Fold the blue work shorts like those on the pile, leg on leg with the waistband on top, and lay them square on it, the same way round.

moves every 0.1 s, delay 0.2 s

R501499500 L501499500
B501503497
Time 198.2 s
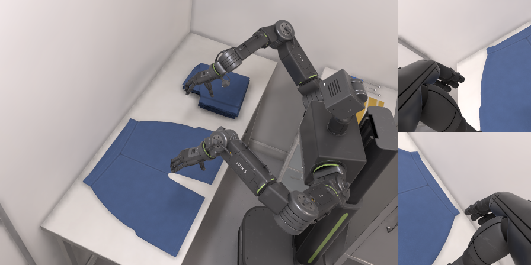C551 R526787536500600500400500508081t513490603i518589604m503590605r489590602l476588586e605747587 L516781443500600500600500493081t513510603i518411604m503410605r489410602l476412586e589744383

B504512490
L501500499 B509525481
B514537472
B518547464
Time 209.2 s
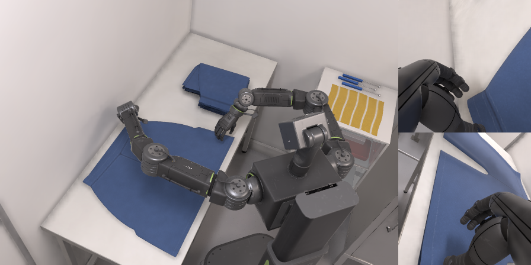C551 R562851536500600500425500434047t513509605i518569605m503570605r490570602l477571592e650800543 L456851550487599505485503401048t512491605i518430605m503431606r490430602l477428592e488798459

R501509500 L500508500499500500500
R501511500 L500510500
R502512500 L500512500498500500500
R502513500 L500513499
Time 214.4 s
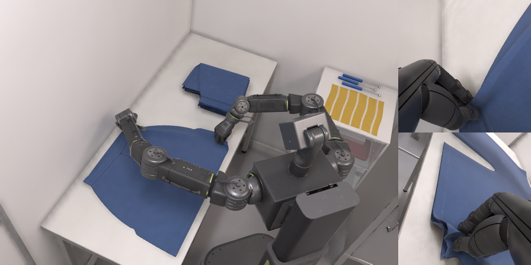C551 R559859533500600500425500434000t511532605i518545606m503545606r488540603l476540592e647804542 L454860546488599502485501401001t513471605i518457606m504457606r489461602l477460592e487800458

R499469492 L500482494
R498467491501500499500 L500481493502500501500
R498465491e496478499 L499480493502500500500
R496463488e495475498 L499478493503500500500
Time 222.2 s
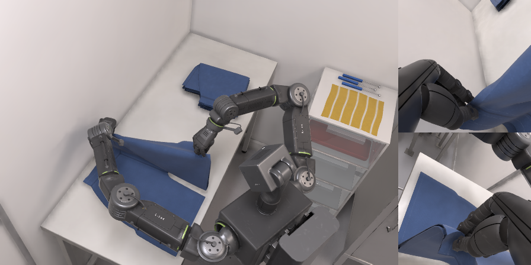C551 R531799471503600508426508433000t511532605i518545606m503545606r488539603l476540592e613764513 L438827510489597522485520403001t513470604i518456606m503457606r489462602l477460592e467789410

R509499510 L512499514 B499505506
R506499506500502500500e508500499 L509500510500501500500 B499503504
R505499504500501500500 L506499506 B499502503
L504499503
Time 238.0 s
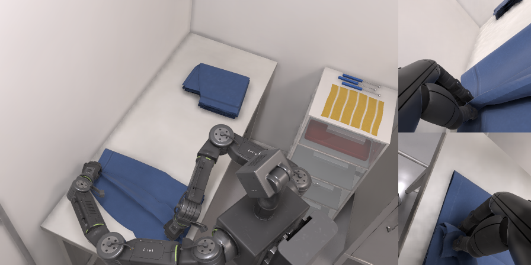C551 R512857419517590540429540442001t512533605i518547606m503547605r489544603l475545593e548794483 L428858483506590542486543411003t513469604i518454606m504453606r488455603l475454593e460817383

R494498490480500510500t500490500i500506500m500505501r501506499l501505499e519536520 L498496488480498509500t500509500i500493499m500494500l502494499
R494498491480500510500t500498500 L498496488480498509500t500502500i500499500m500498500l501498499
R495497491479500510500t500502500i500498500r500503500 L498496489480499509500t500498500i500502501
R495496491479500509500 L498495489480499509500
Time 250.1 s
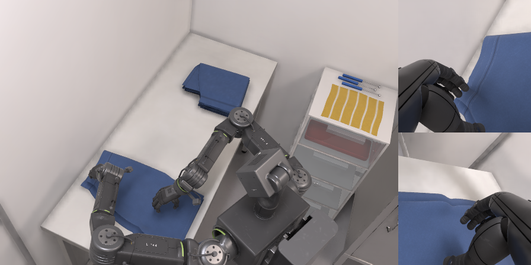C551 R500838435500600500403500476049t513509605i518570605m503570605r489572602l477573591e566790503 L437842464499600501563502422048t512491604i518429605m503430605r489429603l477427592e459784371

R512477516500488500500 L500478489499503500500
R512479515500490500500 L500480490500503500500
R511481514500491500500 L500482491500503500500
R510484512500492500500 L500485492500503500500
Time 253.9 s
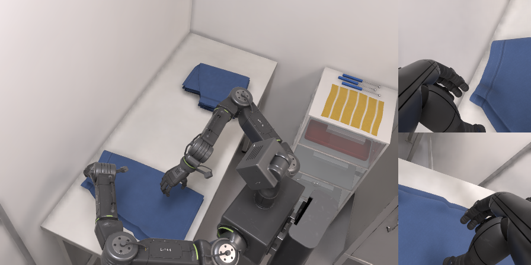C551 R507824445500600500413500451050t513508605i518570605m503570605r489572602l477573591e564783523 L435829456500600500558500418049t512491604i518429605m503430605r489429603l477427592e469779365

R509499506500506500500 L513499521501506500500 B505492524
R509499506500506500500 L512499521501507500500 B504492523
R509499505500506500500 L512499520500506500500 B504493523
R508499505500506500500e506495502 L511499520500506500500e499498518 B504493522
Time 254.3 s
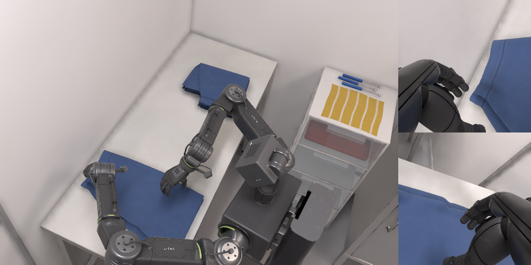C551 R507824445500600500413500451050t513508605i518570605m503570605r489572602l477573591e558783526 L435829456500600500558500419049t512491604i518429605m503430605r489429603l477427592e472780366

R507500505500506500500 L510499518500506500500 B504493520
R507500505500505500500 L509499517500505500500 B503494519
R507500505500505500500 L510499516500505501500 B503494518
R507500503500504500500 L509499514500504501500 B503495516
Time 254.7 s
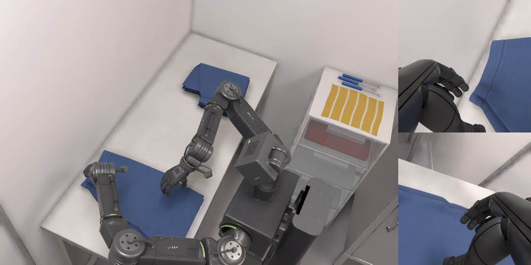C551 R507824445500600500413500451050t513508605i518570605m503570605r489572602l477573591e553781528 L435829456501600500557500418049t512491604i518429605m503430605r489429603l477427592e474780367

R505499503500504500500 L508499513500504500500 B503495514
R505500503500503500500 L506499512500504500500 B502496512
R504499502501503500500 L505500510 B502497510
R504499502 L505500508501502500500 B502498508
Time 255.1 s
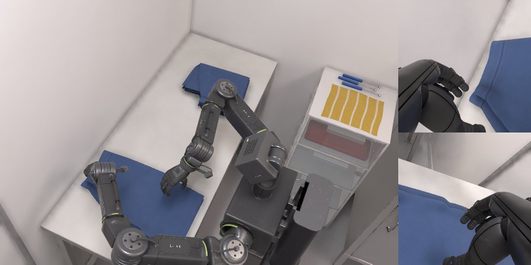C551 R507824445500600499413500451050t513508605i518570605m503570605r489572602l477573591e548781530 L436829457500600500557500418049t512491604i518429605m503430605r489429603l477427592e476780368

R503499501501502500500 L505500506501502500500 B501498506
B500498504
hold
L502498501
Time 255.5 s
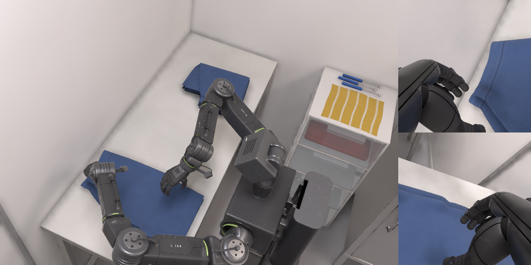C551 R507824446500600500412500452050t513508605i518570605m503570605r489572602l477573591e546780530 L436830457500600500557500418049t512491604i518429605m503430605r489429603l477427592e477780368

hold
L501499500
hold
R502500500
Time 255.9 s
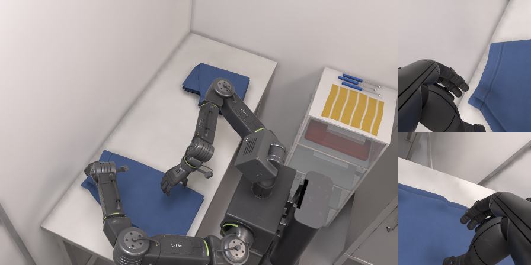C551 R507824446500600500412500452050t513508605i518570605m503570605r489572602l477573591e546780530 L436829457500600500557500418049t512491604i518429605m503430605r489429603l477427592e477780368

hold
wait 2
R496499505500501500500 L500500501
R491499511500503500500 L499501503500499500500
R486499517500504500500 L497502505
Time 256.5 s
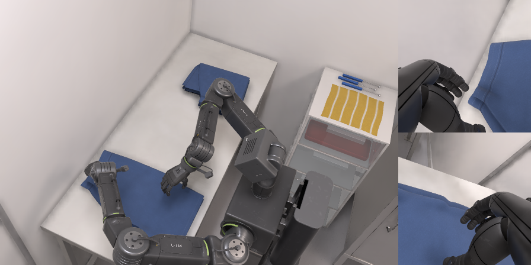C551 R507824446500600500412500452050t513508605i518570605m503570605r489572602l477573591e546780531 L436829457500600500557500418049t512491604i518429605m503430605r489429603l477427592e477780368

R482500520500505500500 L496503506500498500500
R479500523500506500500 L496504507500498500500
R477500526500507500500 L496504508500497500500
R475499528500507501500 L495505509500497501500
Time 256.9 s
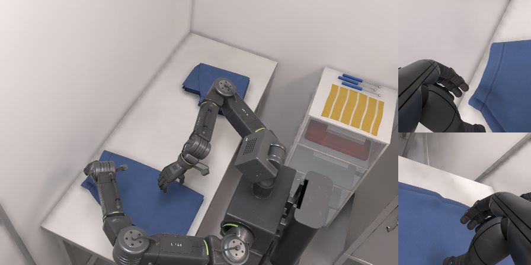C551 R503824450500600500411500455050t513508605i518570605m503570605r489572602l477573591e548781532 L435830458501600500558500418049t512491604i518429605m503430605r489429603l477427592e477781370

R473499530500508501500 L494506509500497501500
R470500532500508501500 L494506510500497500500
R468501534500509500500e506504505 L493507510500497500500
R466503535500510500500 L493507510500497500500
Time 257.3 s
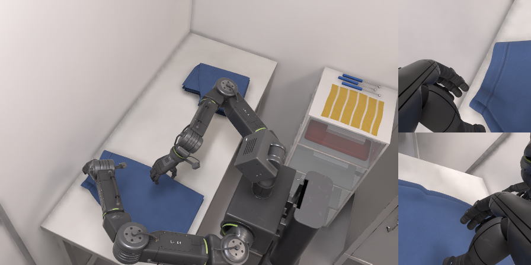C551 R494824459500600500407500463050t513508605i518570605m503570605r489572602l477573591e551784535 L433832462500600500560500420049t512491604i518429605m503430605r489429603l477427592e476782374

R465504536501510501500 L493508510500496501500
R464505536501510501500 L493508509500496501500
R463506535501510501500 L494509510500496501500
R462508534500511501500 L494510509500496500500
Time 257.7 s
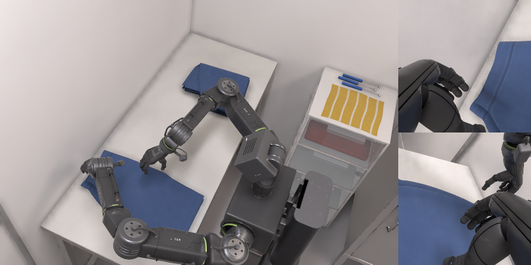C551 R483825470500600500404500472050t513508605i518570605m503570605r489572602l477573591e552786536 L430834465500600500563500422049t512491604i518429605m503430605r489429603l477427592e476783379

R461510533500511501500e491505495 L494511509500496500500
R461513532500511501500e488506493 L494511508500496500500
R461514530500511501500 L495512508
R462516528501510501500 L496512507500497501500
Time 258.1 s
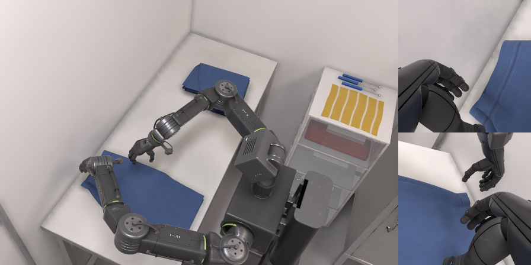C551 R471828481500600500401500483050t513508605i518570605m503570605r489572602l477573591e550788535 L428838468501600500566500425049t512491604i518429605m503430605r489429603l477427592e476785383

R462519525501508501500 L496513506500497501500
R463521523501507501500 L497513505
R464522521500506501500 L497513504501497500500
R466522518500506501500 L498512504
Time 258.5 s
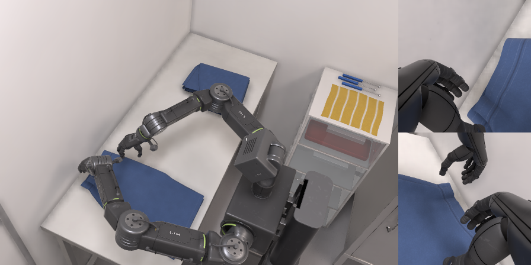C551 R458833489500600500400500493050t513508605i518570605m503570605r489572602l477573591e545791532 L426842470500600500569500427049t512491604i518429605m503430605r489429603l477427592e476788387

R467522517500505501500 L498512504500498500500
R469522514501505501500 L499512503500498500500
R471521513501505501500 L499511503
R474520511501504501500 L499510502500498500500e502504508
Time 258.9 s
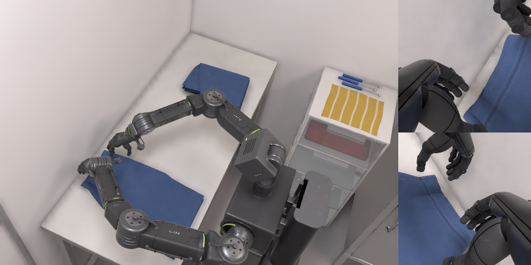C551 R449839495500600500400500499050t513508605i518570605m503570605r489572602l477573591e540794528 L425845471500600500570500429049t512491604i518429605m503430605r489429603l477427592e476789388

R476518510500504501500e481510480 L500509502
R479516508500503501500 L500508502500498501500
R482513507500503501500 L500506501
R488509504 L500504500
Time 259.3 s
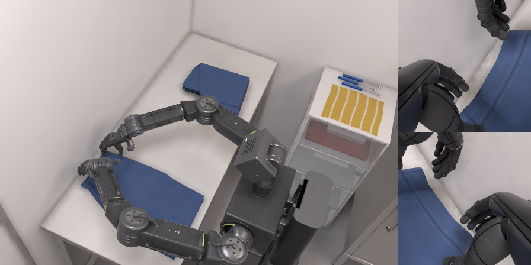C551 R439847499500600500400500504050t513508605i518570605m503570605r489572602l477573591e534799521 L424849473501600500572500430049t512491604i518429605m503430605r489429603l477427592e476791391

R494505502
hold
hold
hold
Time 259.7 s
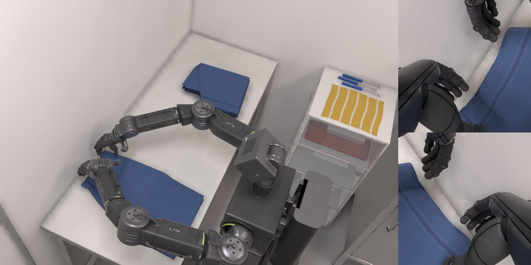C551 R435850501500600500400500506050t513508605i518570605m503570605r489572602l477573591e531800518 L424851473500600500573500431049t512491604i518429605m503430605r489429603l477427592e476791392

hold
hold
R501499498
hold
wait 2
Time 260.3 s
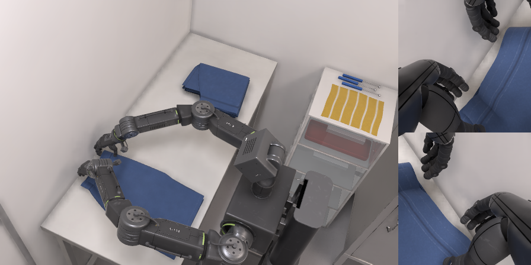C551 R435850501500600500400500506050t513508605i518570605m503570605r489572602l477573591e531800518 L424851473500600500573500431049t512491604i518429605m503430605r489429603l477427592e476791392

hold
R501501499 L502502499
R502503499 L502504499
R502507499 L502507499
R502509499 L502508499
R502511499 L502510499
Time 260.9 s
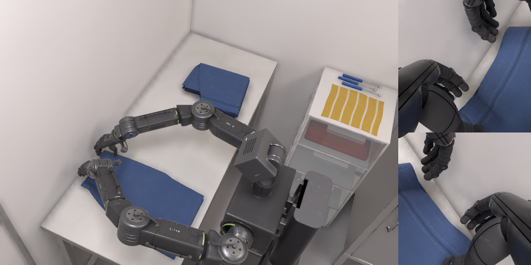C551 R435850501500600500400500506050t513508605i518570605m503570605r489572602l477573591e531801518 L424852473500600500573500431049t512491604i518429605m503430605r489429603l477427592e476792392

R503512499 L502511499
R503513499 L502511499
R503513499 L503511499
R502513499 L503511499
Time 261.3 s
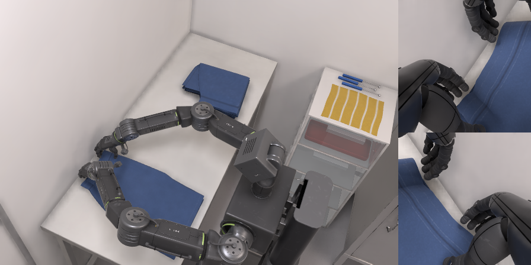C551 R435854500500600500400500506050t513508605i518570605m503570605r489572602l477573591e531802518 L424855473500600500572500431049t512491604i518429605m503430605r489429603l477427592e476793392

R502512499 L503511499
R502510499 L502509499
R502508499 L502507500
R502505499
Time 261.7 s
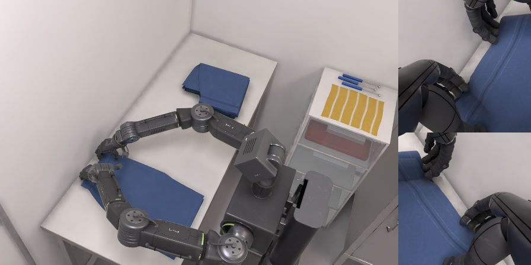C551 R435858500500600500400500506050t513508605i518570605m503570605r489572602l477573591e531805518 L425859473500600500573500431049t512491604i518429605m503430605r489429603l477427592e476795392

hold
L501503499
Lt501501500
Rt500499500
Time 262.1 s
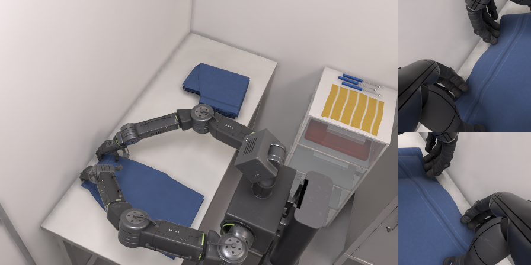C551 R435860500499600500400499506050t513508605i518571605m503571605r490572602l477573591e531806518 L425860473499600500573501431049t512491604i517429605m503430605r489429603l477427592e476796392

hold
Rt500503500i500497500m500497500r500497500l500496500 Lt500497500i500503500m500503500r500503500l500503500
R502501499t500505500i500495500m500495500r500495500l500493500 L503502499t500494500i500505500m500505500r500505500l500505500
R503501498 L504502499l500505500
R504501498t500505500i500495500m500495500r500495500l500494500 L505502498i500505500m500505500r500505500l500505500
R505501498i500495500m500495500r500495500l500494500 Lt501496500i500505500m500505500r500505500l500505500
R505501498t501504500i500495500m500495500r500495500l500494500 L505502497t501496500i500505500m500505500r500506499l500505500
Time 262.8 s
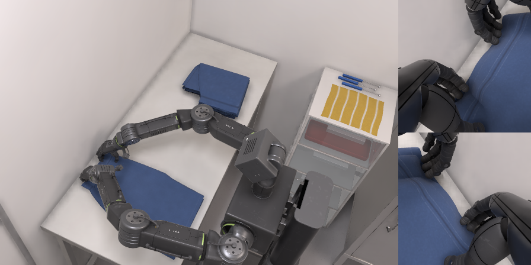C551 R436860500499600500400499506044t512510605i518568605m503567605r490567602l477567591e531806518 L425860473499600500573501431044t512488604i517431605m503433605r489433603l477432592e476796392

R505501498t501505500i500495500m500495500r500494500l500494500 L505502497t501496500i500505500m500505500r500506499l500505500
R505501499i500495500m500495500r500494500l500495500 L505502497t500496500i500505500m500505500r500506500l500505500
R505501499t501505500i500494500m500495500r500494500l500495500 L504502497t500496500i500505500m500505500l500505500
R505501498t501505500i500494500m500495500r500494500l500495500 L505502497t500496500i500505500m500505500r500505500l500505500
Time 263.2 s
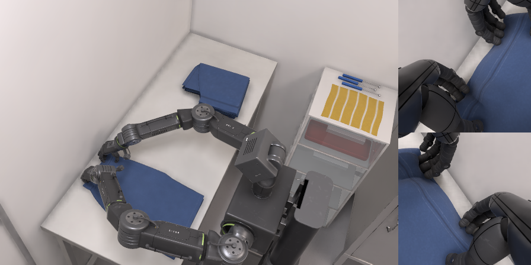C551 R437860499499600500400499506035t512514605i518563606m503561605r490560603l477559591e532805519 L426860472499600500572501431036t512485604i517434605m503439605r489441602l477439592e476795391

R505501498t500505500i500494500m500495500r500494500l500496500 L505502497t501496500i500505500m500506500r500505500l500505500
R505501498t500506500i500493500m500495500r500494500l500496500 L505502497t501495500i500505500m500506500r500505500l500505500
Rt500506500i500493500m500495500r500494499l500496500 L505503497i500505500m500506499r500505500l500505500
R505502499t501507500i500492500m500494500r500493499l500496500 L505503497t500495500i500506500m500507499r500506500l500505500
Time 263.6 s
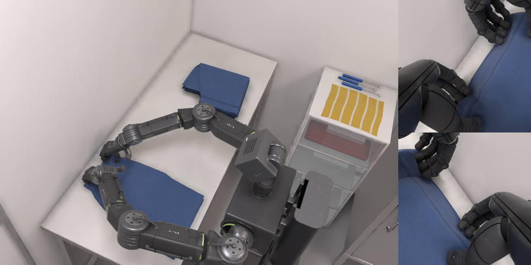C551 R438859499499600500400499506027t512518605i518559606m503557605r489553603l477553591e533805520 L427859472499600501572501431028t512481604i518437605m503444606r489447602l477445592e476795390

R505502499t501507500i500491499m500494500r500494499l500496500 L505503497t500495500i500506500r500506500l500506500
R505502499t500508499i500490498m500494499r500495500l500496500 L504503497t500495500i500507500m500506500r500506500l500506500
R505503499t500509499i500490499m500493499r500495500l500496500 L504503497t501494500i499507500m500506500r500506500l500506500
Rt500504499i500496499m500493499r500495500l500495500 L503503497t501494500i499508499m500506499r500506500l501506500
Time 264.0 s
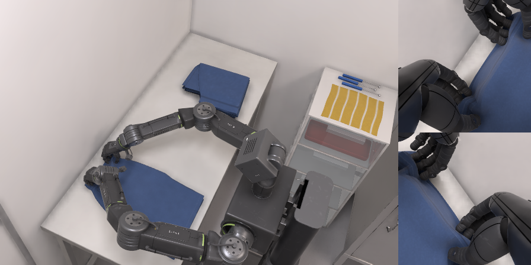C551 R439859498499600500400499506018t512522605i518553607m503552606r489547602l476548591e534805521 L429859471499600501572501431020t512477605i518440606m503449606r489453603l476452592e476794389

Rm500494499r500494500l500495500 Lt500493500i499509499m500508499r500506499l501505500
Rm500493499r500494499l501495500 Lt500493500i500505499m500507499
Rt501513497i499492498m500496498r501498499l501499500 Lt500492499m500507499
R502503501t503530488i498483493m500493495 Lt500492499m501507498
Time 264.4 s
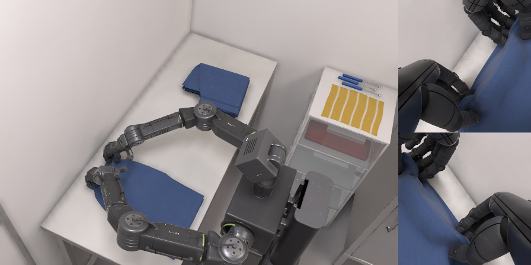C551 R440859498499600500400499506013t512523605i518550606m503548606r489543603l476543592e534805521 L429859471499600501572501431012t513474605i518444606m503454606r489460603l477458592e475794388

Rt506543476i498475488m501489493 Lt502478492i499514496m501508496r500498500l500498500
Rt507544472i499474486m501487493 Lt505463480i498523492m502513493r500499500l500499500
Lt507455467i498528486m502517489
Rt506543472r500497499l500499500 Lt507457469i499526487m503517490
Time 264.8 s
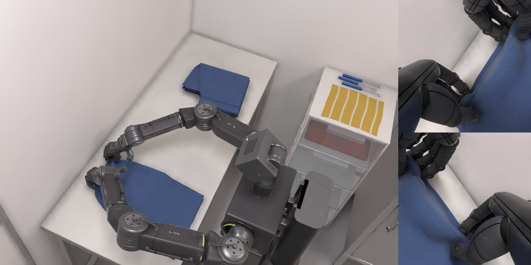C551 R440859498499600500400499506006t513528604i516546605m504546605r490542603l477542592e534805521 L430859471499600501572501431004t513468605i518448606m502456607r489461602l477459592e475794388

Ri498474486m499485493r500496499
Rt506543471l500498500
Ri498473485 Li499526487r500501500l500501500
R501503501t506544471m500484492
R502499501i497473485 L501498498
R503493500t506544470i498472485e500493501 L502493498
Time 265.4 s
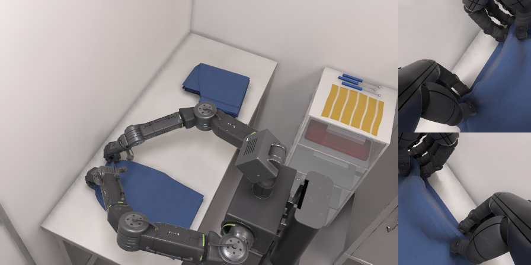C551 R440859498499600500400499506005t514528604i518545606m505546606r489541603l477540592e534805521 L430859471499600501572501431000t515465604i517449605m502456607r489460602l477459592e475794388

R505487500t506544470i497472485m502484492 L503486498i499527487e500491499
R506481499t506544470i497471484 L504480497e501486496
R508475498t506544470 L506475497
R508472498i497470483m502483491 L507472496m503518490
